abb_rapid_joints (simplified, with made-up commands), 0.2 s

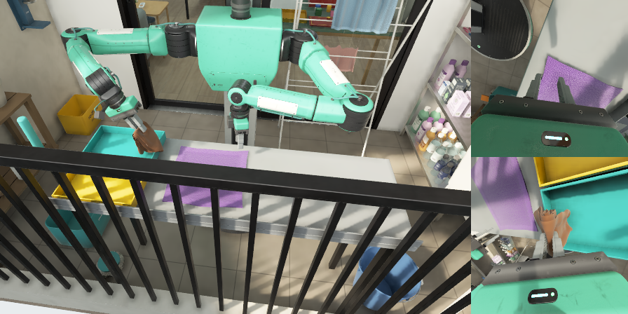R joints 89 83 -86 123 -69 75 -140, 442 -327 120, 1 45 -89, -3 -89 -45, 12. L joints 85 24 -89 126 -99 94 26, 407 32 60, 9 2 -100, 97 25 9, 34. Torso joints 582. Base. Camera 1257 91 829, -71 -6 -71, -10 100 1
T_ROB_R: MoveAbsJ [89.2,82.6,-86.4,123.0,-68.5,74.6,-140.3], v10, fine, tool0;
T_ROB_R: g_MoveTo 12.5;
T_ROB_L: MoveAbsJ [84.8,24.1,-89.2,126.1,-99.5,93.9,26.0], v10, fine, tool0;
T_ROB_L: g_MoveTo 34.5;
Set_torso [582.0];
Set_base [0.0,0.0,0.0];

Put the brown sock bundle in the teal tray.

T_ROB_R: MoveAbsJ [85.4,86.2,-87.8,119.4,-69.1,73.3,-149.0], v300, fine, tool0;
T_ROB_R: g_MoveTo 8.6;
T_ROB_L: MoveAbsJ [84.8,24.2,-89.2,126.1,-99.5,93.9,25.9], v10, fine, tool0;
Set_base [0.0,-0.1,0.0];
